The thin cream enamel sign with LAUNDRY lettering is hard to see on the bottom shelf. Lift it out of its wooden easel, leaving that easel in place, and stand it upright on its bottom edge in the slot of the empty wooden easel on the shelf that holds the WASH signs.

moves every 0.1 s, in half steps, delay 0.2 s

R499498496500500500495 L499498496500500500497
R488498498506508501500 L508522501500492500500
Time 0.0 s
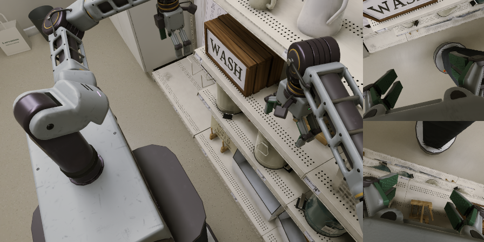C553 R549653351500600500454500589112e556611252 L472648436499600501546501411112e380627445

R468500500517518504489 L524562511500480500497
R456502500523524505500 L530592516500472502500
R454504500525528507496 L530600516500470502497
R458502501523526507500 L528600516502470500500
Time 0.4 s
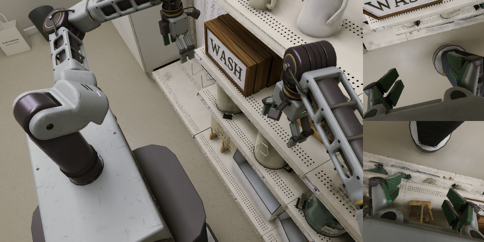C553 R545653352499600508462493592101e556612250 L476656438499600500554501416107e380627446

R464502503521522507496 L526602517504472497500
R466502502519520508500 L522604517503470496500
R466502502519520510496 L520604516503470496495
R468500502519520510500 L518602514505472493500e519494504
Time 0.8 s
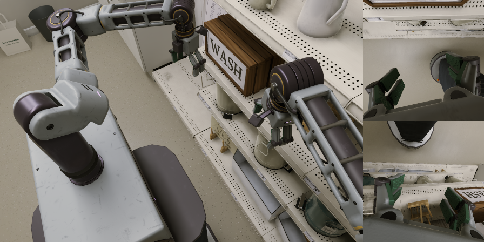C553 R537654353498597524479476595093e556615242 L482678442498600501570502429104e382628447

R470500502519520510496 L518604514505474493497
R470502502518520512500 L518600514505472491500
R470502502518518512496 L514604514505472491497
R470500504518518512500 L514602512505474489500
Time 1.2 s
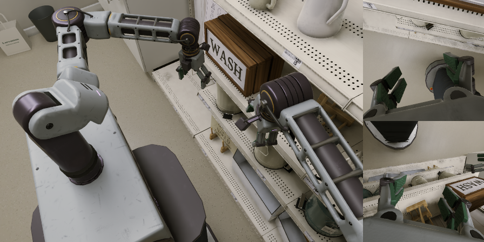C553 R531655354496593537496462593085e556617237 L486701445501600503583501445096e385628448

R472500504518518512495 L512604513504474487497e533498508
R472502504518518514500 L510604513502474486500e533498508
R472502504518518514496e497512478 L508604513502474484500e535504507
R474500503518518514500 L505604509502474482500e533510508
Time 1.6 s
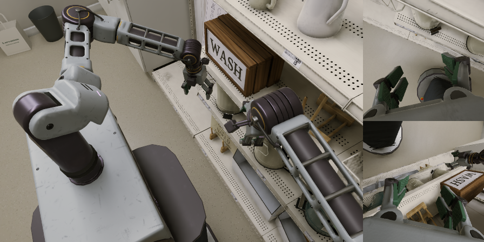C553 R525656356494587549512452587076e556620232 L489723448507600506593496462090e391628449

R474500505518516514496 L503602510503474479495e537514507
R474502505518516516500 L501604510501474476500
R474502505518516516496 L497602508501474474500
R476500505518516516500 L493592509501472474500
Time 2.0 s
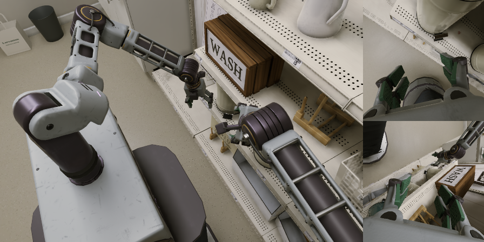C553 R520657357493579561528443577068e555623228 L491746451518598509597485480085e399629451

R478500505516514516500 L493578509499474474500
R479500507516512516496 L493562507499478476500
R481500507516512516500 L495544507499482480500
R481502507516512518496 L495532507499484480500
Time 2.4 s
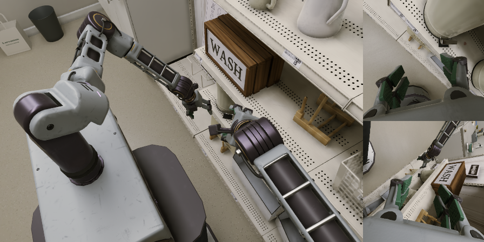C553 R515657359491570571543438566062e555627225 L490765454532594513595467499085e403636451

R481502507516514518500 L495526509500484482500
R481502507516512518497 L495522507500486484500
R484500504512508515500 L497514506500490486500
R488498504509506511500 L497508504500492488500
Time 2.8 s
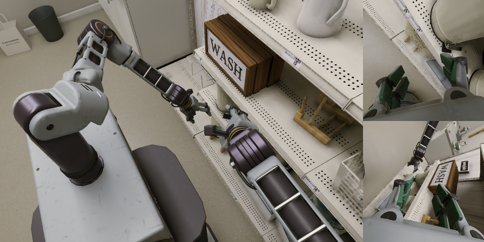C553 R511658361490560580556437554054e555631223 L489773456542589517589456510085e401644451

R490498503507506509500 L499506504501492490500e487526494
R490500501507506509497 L500506502501492492500e483528492
R492498501505504507500 L500506498499494494500e481530490
R494498501503504506500 L502502498499496496500e481528490
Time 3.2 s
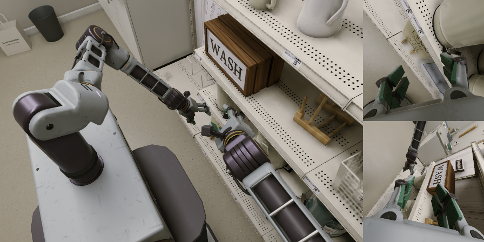C553 R509658363489554584564439547051e555635222 L489775457548585520584448516085e398648449

R496498501503502506500 L498500500501498496500e481524490
R496498499503502504500 L496498503501498496500e479522491
R496498499503502504500 L495496505501496496500e481520490
R494498499501502504500 L500498500e483522490
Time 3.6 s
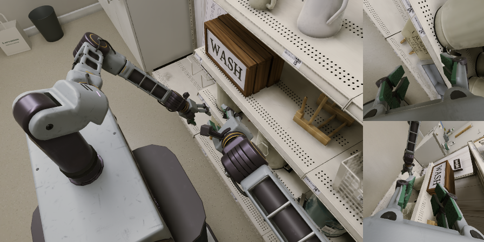C553 R508659363489551585568441544050e555637223 L489777457550584521582446518085e393654447

R496498501503502504500 L502498498499498496500e484526488
R496500501503504504500 L502502498499498496500e484526488
R494498499503504504500 L496500503501496496500e482522488
R494498499501502504500 L497498504501496496500e480522486
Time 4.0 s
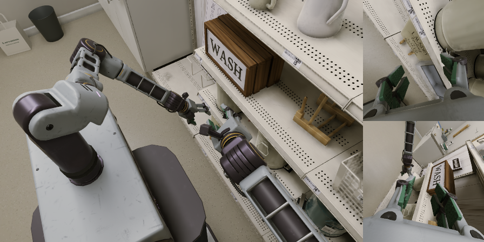C553 R507659364489550586570442542050e555639223 L490777458552583522581444520085e389658445

R496498501501502506500 L498498502501496496500e480526484
R496498503501504506500 L500498500501496494500e479530481
R494500501499504506500 L498500500501496494500e477532479
R494498501499504506500 L493498507501496496500e475530477
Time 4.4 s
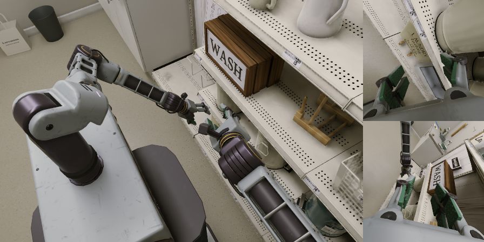C553 R506659365489549587573445540050e555640224 L490777459554581524578442521085e384662442

R494500501501504506500 L497500506501496496500e479532479
R494498501501502506500e503500508 L500498502501496496500e483530478
R492500501499502506500e503498508 L498500502501496496500e483530478
R494498503499504508500 L495498505501494494500e480532472
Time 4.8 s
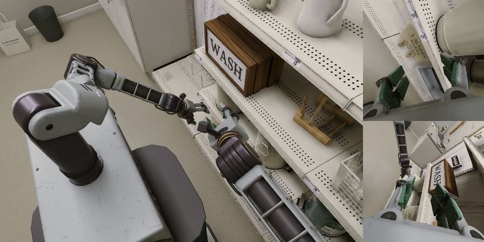C553 R505659365490549587577448538050e555641225 L489778460556579526576439523085e379668438

R491502505499506510500 L495500507501492492500e472546459
R489500508500508514500 L497498508503490490500e469558446
R487502510498510516500 L495500511502488488500e467568434
R485502512497512521500 L494496515504488485500e470574421
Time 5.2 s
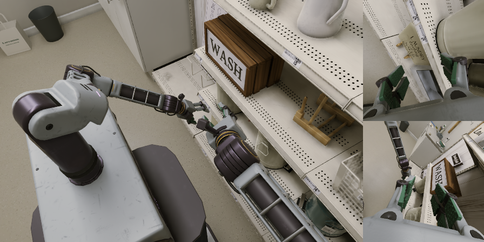C553 R504660367489549587581454536050e556642227 L489778461558576528572435526085e374675432

R486504514497514523500 L494494517504486483500e476574412
R486502516497514525500 L494492519504484481500e484572409
R488502516497512523500 L496492517504486483500e494560422
L497496508
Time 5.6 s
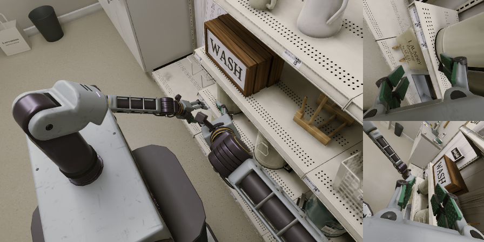C553 R501661370489549587590468529050e556646233 L489777465563569535561428531085e368689417

R496498501
R499498496502502500500 L500496498502498500500
hold
hold
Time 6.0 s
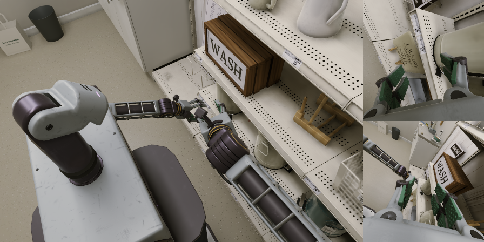C553 R500661372489549587594476526050e557648237 L488777467565565539556424533085e367696407

hold
R498496498
R497494496 L500494498
L499492496
R499496494
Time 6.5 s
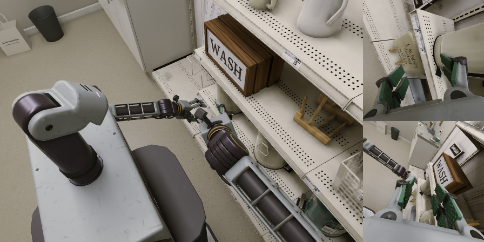C553 R500662372489548587594476525050e557649237 L488777467565565540555424533085e367697406

hold
hold
hold
R498500498 L500500498
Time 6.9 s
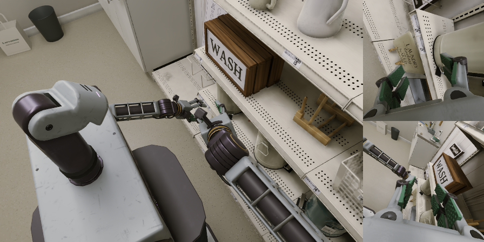C553 R500661372490548587594476525050e557649236 L488777467565565540555424533085e366697406

R497508496e500508500 L500508498e502512502
R499520496e500520500 L500518498e502524502
R499530496e500534500 L500530498e500536502
R500538498e500542502 L500538498e502542502
R498548498e500548500 L500546498e504546501
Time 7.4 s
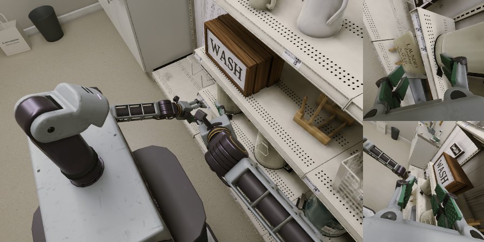C553 R500664372490548587594476525050e557651236 L488779466565565540555424533085e367699406

R498550498e498550500 L500548498e506548499
R499544496e500546500 L498542498e504544499
R499540496e500542500 L498538498e502542502
R499538496e500542500 L500538498e502542502
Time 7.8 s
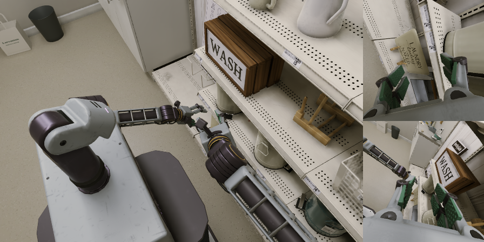C553 R500674372489548587594476525050e556660236 L489789467565565540555424533085e367708406

R498540498e500542500 L500540498e504542501
R500538498e500540500 L500536498e502540502
R500536498e500540500 L500534498e500540502
R499536496e500540500 L500534498e502542502
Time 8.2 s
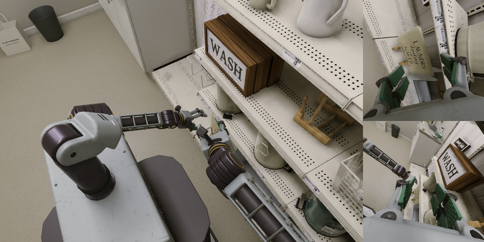C553 R500683372489548587594476525050e556669236 L489798466565565540555424533085e367717406

R497540496e500542500 L498540498e502544502
R497540496e500542500 L500540500e502544502
R500540498e500544500 L500540500e502544502
R500538498e500542500 L500536498e502542502
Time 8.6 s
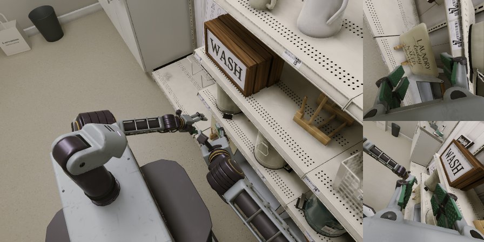C553 R500691372490548587594476525050e556678236 L489807466565565540555424533085e367726406

R500536498e500540500 L500536498e500540502
R497538496e500540500 L500536498e500542502
R500540498e500544500 L500538498e502544502
R500540498e500544500 L498540498e502544502
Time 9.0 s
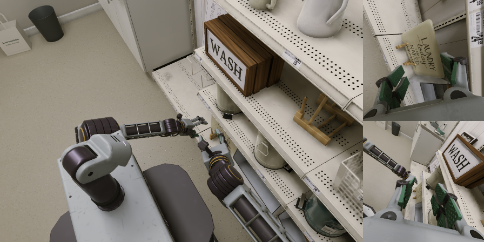C553 R500700372489548587594476525050e556687236 L489816466565565540555424533085e367735406

R500536498e500540502 L500536500e500542502
R497528496e502534502 L500528500e497538504
R497518496e502524502 L500516498e497526504
Re500510502 Le498512502
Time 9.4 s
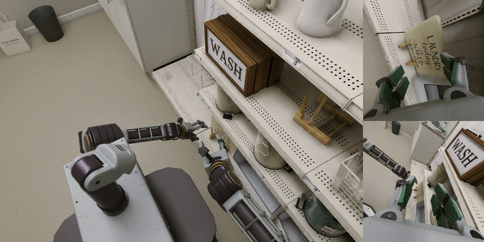C553 R500709372489548587594476525050e556696236 L489825466565565540555424533085e367744406

R500498498
hold
hold
hold
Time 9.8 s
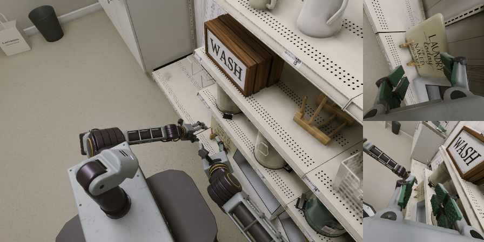C553 R500711372490548587594476525050e557699237 L488827466565565540555424533085e366747406

L541498517e540524501
L581496536500500498500e581548500
L605494545e603556499
L598500540e602540509
L585506535e593522520
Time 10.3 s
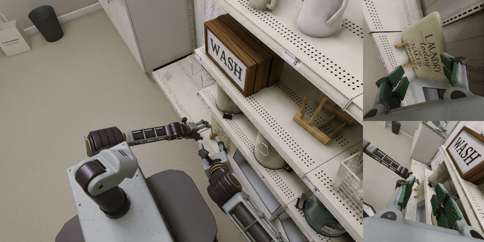C553 R500711372490548587594475525050e557699236 L497827470566564540555423533085e374752406

L571514533e586510523
L560522530e580506522
L556524529e579502520
L548530526e577498516
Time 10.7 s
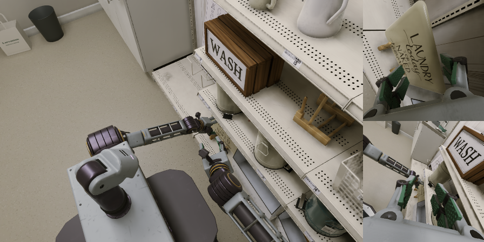C553 R500712372490548587594476525050e557699237 L515829479566564539555423533085e393758409

L539534523500500500495e573496515
L524534515e558496511
L508528503500500502484e535498506
L487512492497500506500e504498501
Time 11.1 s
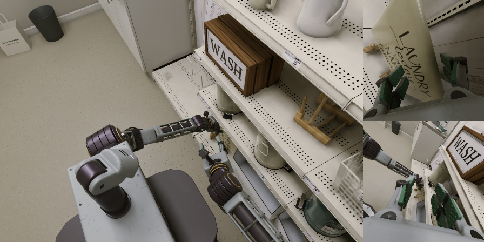C553 R500712372490548587594476525050e557699237 L526835485566564539555423533084e409757413

L469498482492500513484
L461494477490500515500
L461494477490500517485
L465494480490500517500
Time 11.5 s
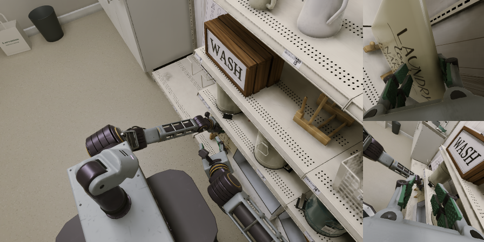C553 R500711372489548587594476525050e557699237 L525838484564567538557426535061e410757414

L467496480488500520486
L469496480486500520500
L469496480486500520489
L469500480487500522500
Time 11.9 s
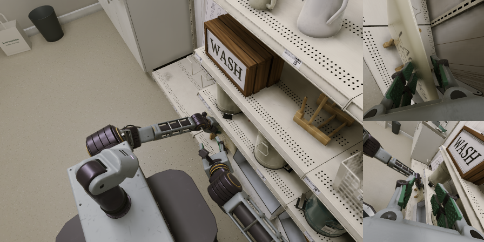C553 R500712372489548587594476525050e557699237 L518837480555577532566437540038e404756415

L471502482487500522492
L471506482486500520500
L471508480488500518500
L482504488494500513500
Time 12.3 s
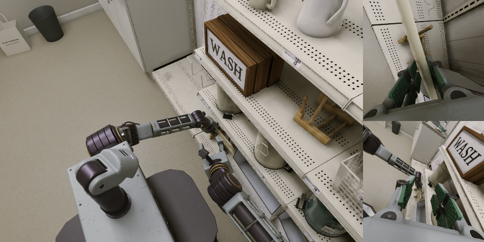C553 R500712372489548587594476525050e557699237 L512838476542587525575451545021e403753418

hold
L500496498
L498496498500500500480
hold
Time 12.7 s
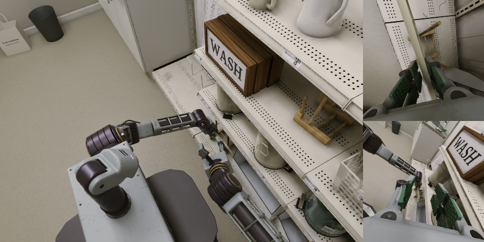C553 R500712372490548587594476525050e557699237 L508839474534592520579461548020e403752419

hold
hold
hold
hold
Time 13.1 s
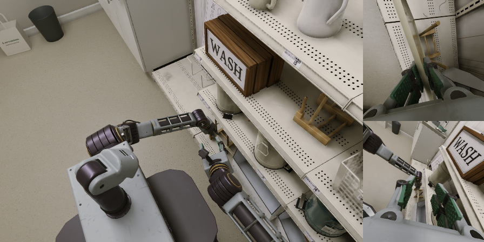C553 R500712372489548587594476525050e557699237 L508839474534592520579461548012e403752419

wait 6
L503478504501500496500
L507460505503500494500e488498502
L507448505505500491500
L500448498507500489500
L480450488508500487500
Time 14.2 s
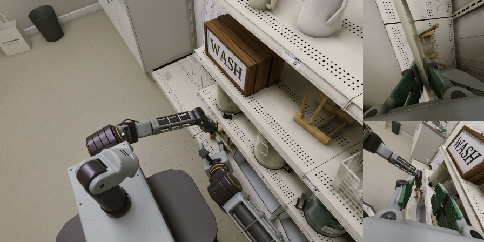C553 R500712372489548587594476525050e557699237 L508835475535591520578459548012e402752420

L463450479508500487500
L454440472507500491500
L458426473505500493500e430470501
L460418473e434464503
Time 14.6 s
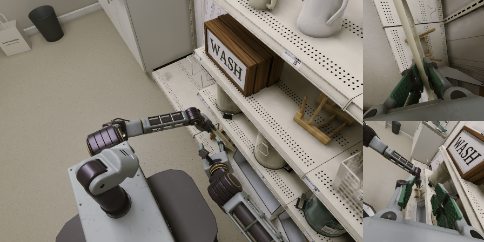C553 R500712372489548587594476525050e557699236 L503826471543587525574450545012e390749420

L458416469502500498500
L457410465498500502500
L455406462497500506500
L456402459495500509500e455446514
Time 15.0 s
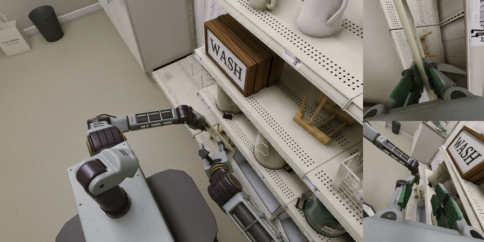C553 R500712372489548587594476525050e557699236 L494809465544586527573449545012e375741421

L458404457495500509500e461452509
L466402458495502509500e471458508
L474398459495504509500e479464507
L485392462495506507500e489472509
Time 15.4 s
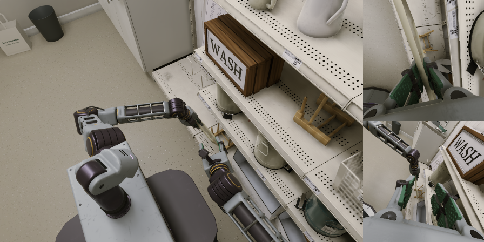C553 R500712372489548587594476525050e557699236 L485790456538589523577455546012e364729423

L493392463497508506500
L499388464499510506500
L504386465499510504500
L506388465497510504500
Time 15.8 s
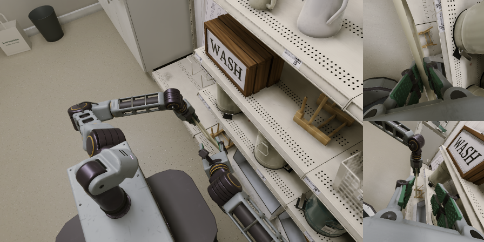C553 R500712372489548587594476525050e557699236 L481769448534592518582462543012e361722425

L507388465499510504500
L507388465499510504500
L507386465499510504500
L507384463497512504500
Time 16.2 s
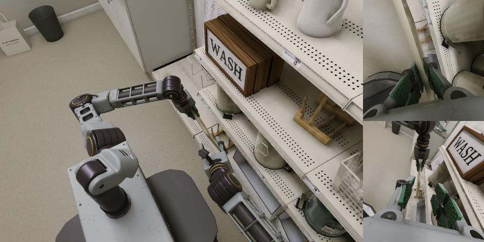C553 R500712372489548587594476525050e557699236 L482747440531594514586466538012e365717431

L505386463499510504500
L506386465499510504500
L506386465499510504500
L507384465496510503500
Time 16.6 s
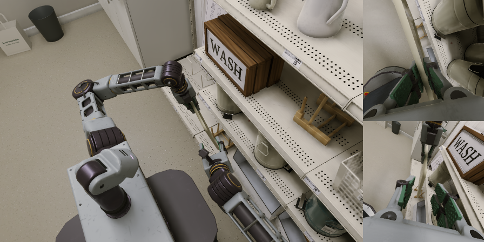C553 R500712372490548587594476525050e557699236 L483725433527596510590471532012e372705440

L506392465498510502500
L503428479
L499468492500502500500
hold
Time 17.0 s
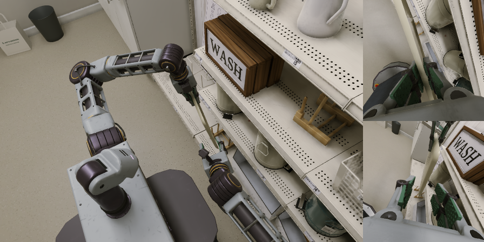C553 R500712372490548587594476525050e557699236 L484704426524597506593475525012e377684445

hold
R498508529498500500497
R496518559496500501496
R496524575496500503500
